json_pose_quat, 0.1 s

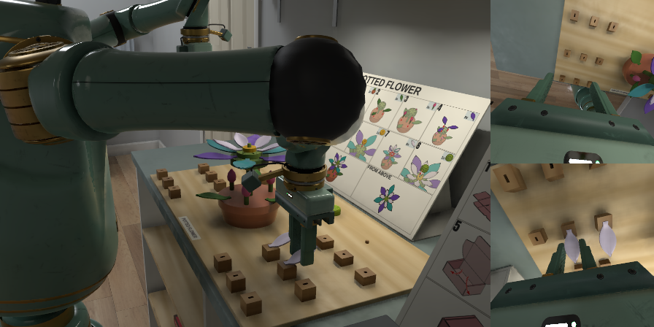R 428 -227 47, 1 0 -100, -1 100 0, 26. L 403 281 230, 1 1 -100, 1 -100 -1, 70. Base. Camera 97 -823 434, 34 88 -32, 93 -36 -1
{"right": {"position": [0.428, -0.227, 0.047], "rotation": [0.004, -0.005, 1.000, 0.002], "gripper": 0.026}, "left": {"position": [0.403, 0.281, 0.230], "rotation": [0.004, -1.000, -0.007, -0.005], "gripper": 0.070}, "base": [0.000, 0.000, 0.000]}

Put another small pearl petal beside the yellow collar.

{"right": {"position": [0.428, -0.227, 0.060], "rotation": [0.005, -0.005, 1.000, 0.002], "gripper": 0.017}}
